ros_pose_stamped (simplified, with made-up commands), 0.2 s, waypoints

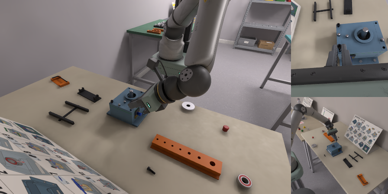R 579 70 99, 1 -78 -63, -100 -1 0, 9. Base. Camera 919 285 421, -72 -37 -59, -47 88 4
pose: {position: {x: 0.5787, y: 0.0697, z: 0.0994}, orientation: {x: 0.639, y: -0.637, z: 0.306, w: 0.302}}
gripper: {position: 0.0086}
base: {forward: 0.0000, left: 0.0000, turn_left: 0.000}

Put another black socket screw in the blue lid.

pose: {position: {x: 0.5788, y: 0.0697, z: 0.0886}, orientation: {x: 0.639, y: -0.637, z: 0.306, w: 0.302}}
gripper: {position: 0.0005}
base: {forward: 0.0000, left: 0.0006, turn_left: 0.000}
